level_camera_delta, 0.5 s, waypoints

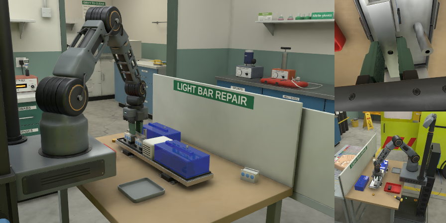R -129 412 1351, 0 100 0, 81 0 58, 21. Base. Camera 513, 0 23 97, 100 -2 0

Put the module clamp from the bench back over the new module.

R501507500507500490494 B500500500
